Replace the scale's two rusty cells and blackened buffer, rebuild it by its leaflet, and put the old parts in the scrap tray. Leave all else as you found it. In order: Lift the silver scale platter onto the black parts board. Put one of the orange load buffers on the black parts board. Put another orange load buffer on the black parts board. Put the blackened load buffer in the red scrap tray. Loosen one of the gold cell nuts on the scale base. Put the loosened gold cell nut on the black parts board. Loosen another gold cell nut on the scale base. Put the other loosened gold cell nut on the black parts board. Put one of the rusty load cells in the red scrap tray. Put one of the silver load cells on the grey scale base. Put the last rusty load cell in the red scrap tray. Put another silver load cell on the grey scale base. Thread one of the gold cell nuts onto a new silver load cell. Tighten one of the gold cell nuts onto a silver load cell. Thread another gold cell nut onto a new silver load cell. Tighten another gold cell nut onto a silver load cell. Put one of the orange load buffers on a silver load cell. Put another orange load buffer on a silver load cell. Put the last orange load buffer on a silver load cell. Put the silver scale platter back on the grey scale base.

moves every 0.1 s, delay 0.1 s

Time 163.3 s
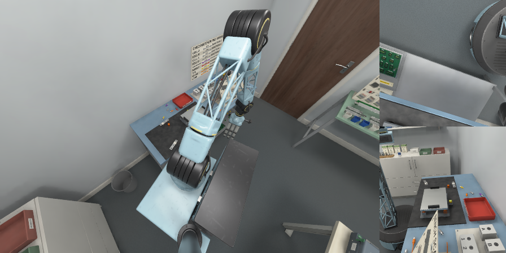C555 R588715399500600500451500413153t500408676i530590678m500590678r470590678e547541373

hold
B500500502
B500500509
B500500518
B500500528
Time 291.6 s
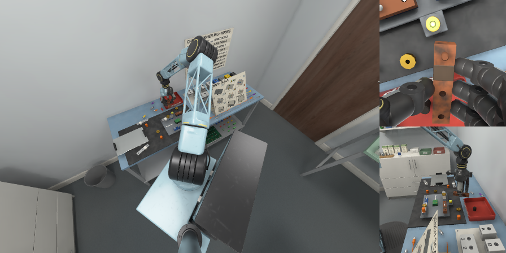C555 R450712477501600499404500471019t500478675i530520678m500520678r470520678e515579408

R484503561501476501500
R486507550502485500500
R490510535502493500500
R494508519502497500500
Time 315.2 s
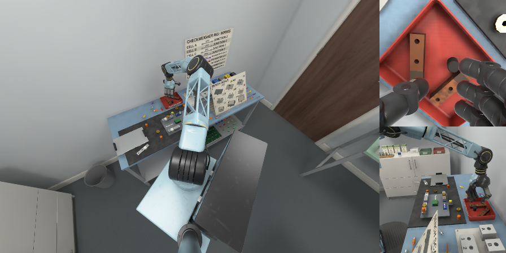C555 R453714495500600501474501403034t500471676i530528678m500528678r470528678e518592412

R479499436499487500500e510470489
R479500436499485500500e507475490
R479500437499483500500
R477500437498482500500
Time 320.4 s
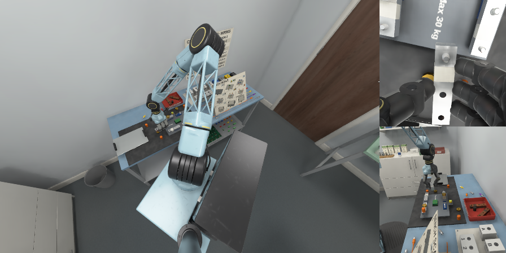C555 R445714408500600500563500423019t500479675i530521677m500521678r470520677e523561398

R540500553500507500500e535508496
R541500553500507500500e533510496
R541500552501506500500e531511496
R541499552501505500500e528514497
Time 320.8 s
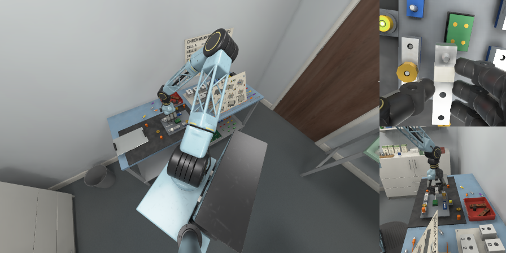C555 R461714430500600499556499417019t500479675i530521677m500521678r470520677e538565396

R540500551501504500500e526514498
R538500549501503499500e522515499
R530500538501502499500
R521499527
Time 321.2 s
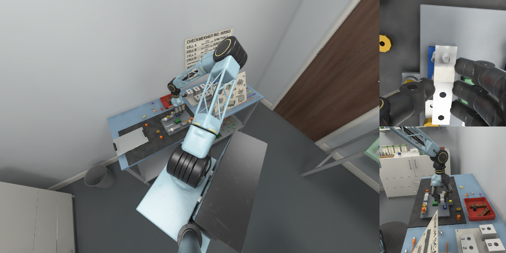C555 R476715449500600499552499415019t500479675i530521677m500521678r470520677e547571396

R510499514
hold
hold
hold
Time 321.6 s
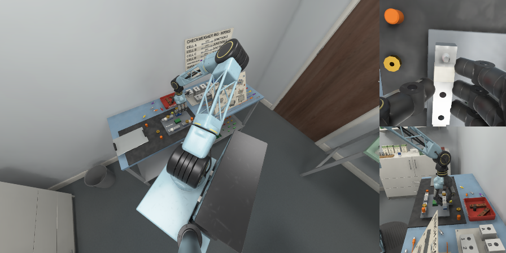C555 R479715452500600500552500415019t500479675i530521677m500521678r470520677e548572396

R500499500
R500500500
R500502500
R500504500
R500505500499500500500
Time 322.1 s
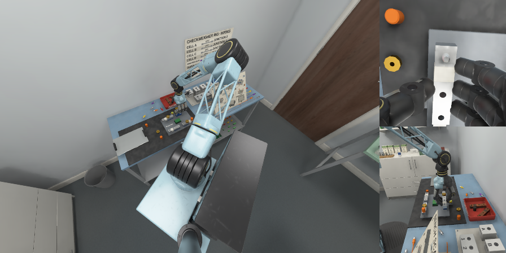C555 R479715453501600500552500415019t500479675i530521677m500521678r470520677e548573396

R500505500
R500505500
R500505500
R500505500
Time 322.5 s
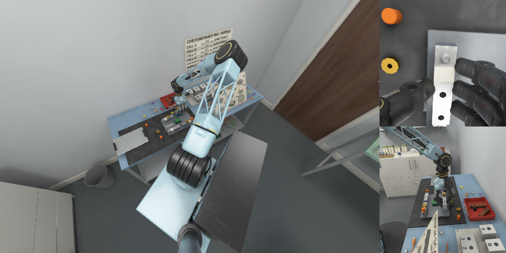C555 R479717453501600499552499415019t500479675i530521677m500521678r470520677e548575397

R500505500
R500505500
R499505500
R499505500
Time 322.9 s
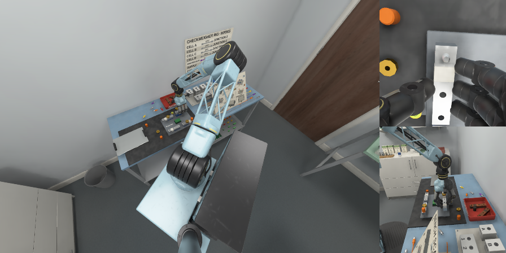C555 R479720453501600499552499415019t500479675i530521677m500521678r470520677e547576398

R500505500
R500506500
R500506500t500514495i500491498m500490497
R500505500
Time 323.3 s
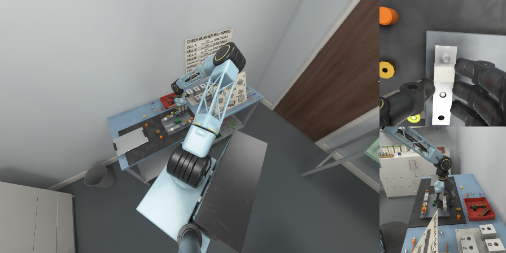C555 R479722453500600499552499415019t500479675i530521678m500521678r470521677e547577399

R500505500e502505501
R500505500
R500505500t500507497i500496498m500495498r500496499
Rt500501500i500500499m500501500r500500501
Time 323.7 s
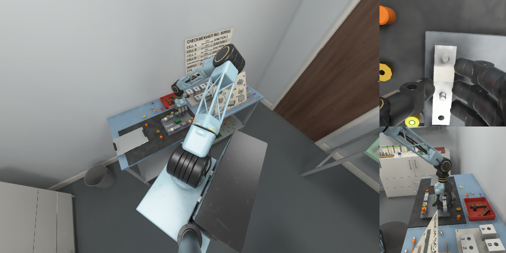C555 R479724453501600499552499415019t500478675i530521678m500520678r470520677e547579400

Rt500499500i500501500r500501500
hold
Rt500499499i500501500m500501499r500501499
Ri500501500m500501500r500501500
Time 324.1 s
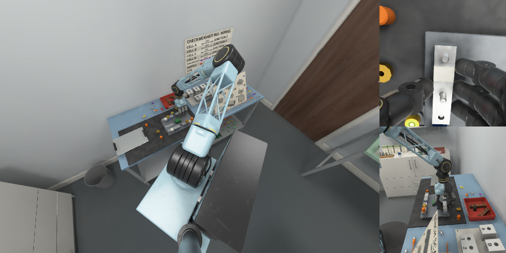C555 R479725453501600499552499415023t500476675i530522678m500522678r470522678e547579400

Rt500497500i500503500m500504500r500503500
Rt500497500m500503500
hold
Ri500501500m500501500
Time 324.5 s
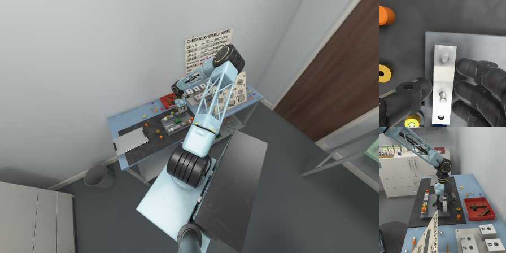C555 R479725453501600499552499415030t500472675i530526678m500525678r470526678e547579400

Rt500498500i500501500r500501500
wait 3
R500492500
R500482500t500497501i500503500m500503501r500503501
R498474503500503500500t500496501i500504500m500504501r500504501
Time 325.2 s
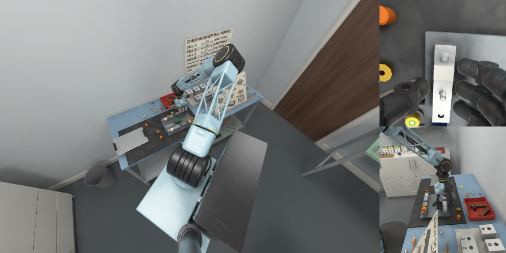C555 R479722453501600499552499415032t500471675i530527678m500526678r470526678e547577399

R496473507500508500500i500503500m500503500r500503500
R490479515500520500500t500498500e490490500
R487486523500533500500e483495505
R484494527500543500500e474499510
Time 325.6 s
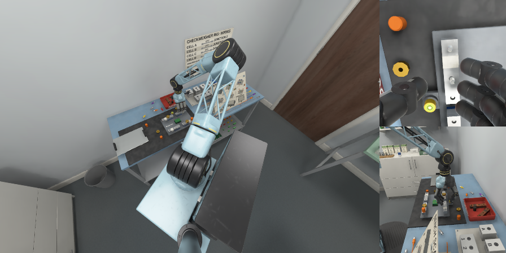C555 R476713458500600499528499404037t500468676i530529678m500529678r470529678e543573398

R484499529500548500500e470500511
R484504528501547500500e468503512
R485509526501543500500e470508513
R488514519501530499500e477511511
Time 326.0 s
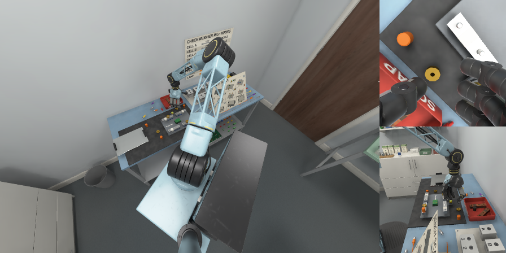C555 R469714470500600499464499407038t500468676i530529678m500529678r470529678e531574403

R493516512501517499500e485511509
R498511505501507500500e493507505
R500504501
hold
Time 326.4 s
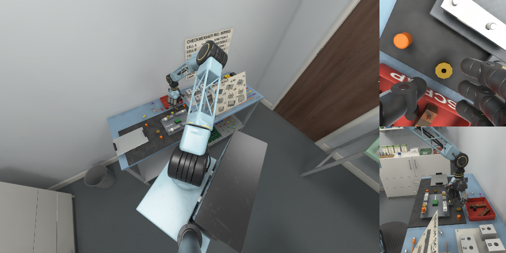C555 R468719473500600500449500414038t500468676i530529678m500529678r470529678e527577405

hold
hold
R500508500
R500516500500499500500
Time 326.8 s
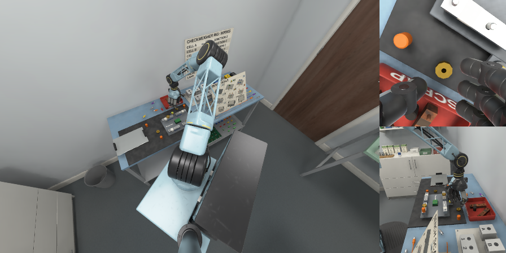C555 R468720473500600500450500414038t500468676i530529678m500529678r470529678e527578406

R500526499
R500529500
R501525499
R500517500t500502500i500498500m500498500r500499500
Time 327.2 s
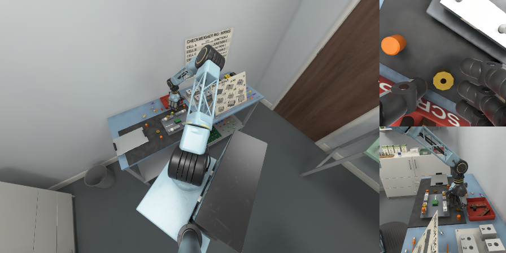C555 R468730473500600500450500413038t500468676i530529678m500529678r470529678e526584409

R500508499t500505500i500495500m500495500r500495500
R500503499t500509500i500491500m500492500r500492500
R500500500t500511500i500489500m500490500r500490500
R500500500t500501500i500500499m500500499r500501500
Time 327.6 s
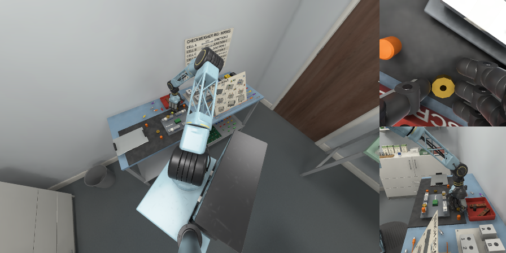C555 R468733473500600500450500413025t500475676i530521678m500523679r470522678e525586409

Rt500502498i500502499m500500499r500502499
Rt500504497i500502499m500497498r500501499
Rt500505497
R500496500t500506498i500497499m500494498r500497499
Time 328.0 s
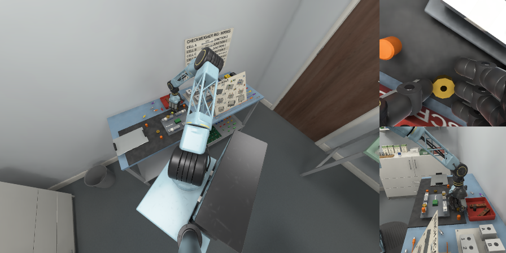C555 R468733473500600500450500413025t500476675i530522677m500525678r470523677e525586409

R500491500
R500482499500495500500r500498500
R501473498500488500500t500504499e511487493
R503467495500476500500m500493498e518485490
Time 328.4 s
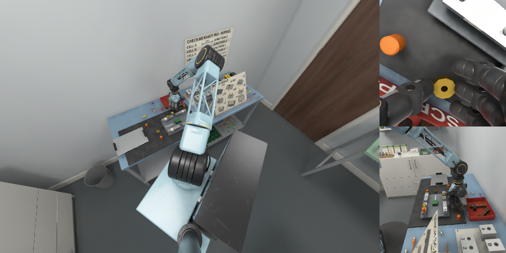C555 R468726472500600500457500410024t500477674i530520676m500525678r470520677e527582407

R505464490500464500500e524485488
R507469483499456500500i500499500
R510477477499452500500
R513487471499453500500
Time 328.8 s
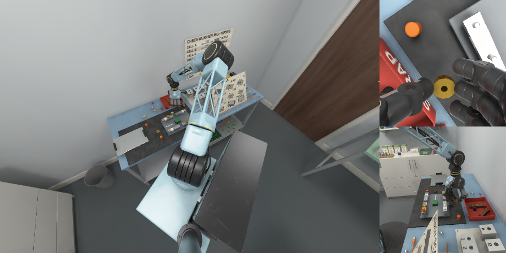C555 R471714466500600500513500401024t500477674i530519676m500525678r470520677e537576402

R515495467500457500500r500499500e531495486
R515501468500465500500
R513506474499478500500
R508507484499490500500
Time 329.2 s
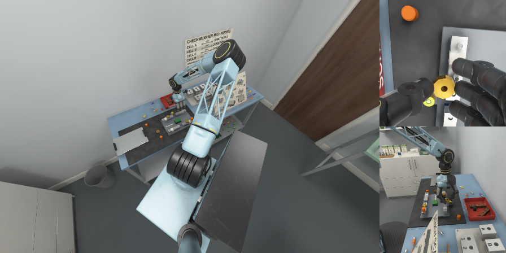C555 R476714454500600501559500419024t500477674i530519676m500525678r470519677e547573397

R503505492
Rm500492498
hold
hold
Rt500505499
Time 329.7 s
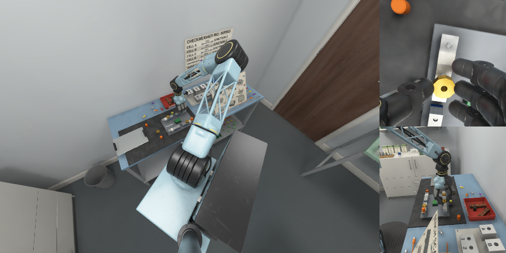C555 R477715452500600500561500420024t500477675i530519676m500524678r470519677e548574397

R500501500
R500503500
R500505500i500499500
R500506500
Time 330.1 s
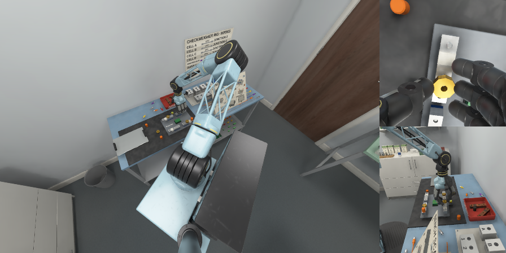C555 R477716452500600500560500420024t500477675i530519676m500524678r470519677e548574397

R500506500
R500505500
R500505500
R500506500
